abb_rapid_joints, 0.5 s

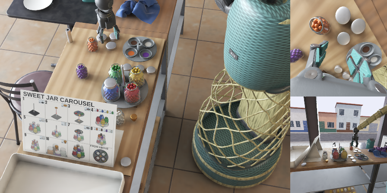R joints 159 54 -6 117 -66 -50 -58, 577 -523 924, 1 1 -100, -99 16 -1, 70. Torso joints 627. Base. Camera 1120 879 2388, -28 -53 -80, -87 50 -3
MoveAbsJ [159.5,53.7,-6.2,116.5,-66.4,-50.0,-58.1], vmax, fine, tool0;
g_MoveTo 69.7;
Set_torso [627.4];
Set_base [0.0,0.0,0.0];

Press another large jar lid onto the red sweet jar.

MoveAbsJ [156.0,55.7,-9.5,115.3,-70.6,-45.5,-55.6], vmax, fine, tool0;
g_MoveTo 72.8;
Set_base [0.1,0.0,0.0];
